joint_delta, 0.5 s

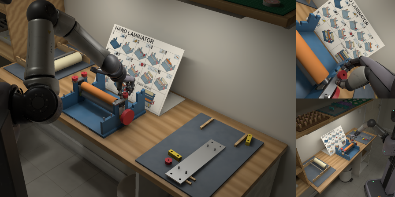R joints 138 -6 -43 121 -66 22 89, 429 -394 1000, -1 0 -100, 76 -65 -1, 26, tips 13 19 105, 20 59 105, 6 58 105, -8 36 47. Torso joints 816. Base. Camera -820 -395 1779, 84 -6 -54, -6 -100 2

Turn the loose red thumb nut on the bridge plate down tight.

R453677421309164928116503t500498499i500501500m500502500r500499500 B500500500
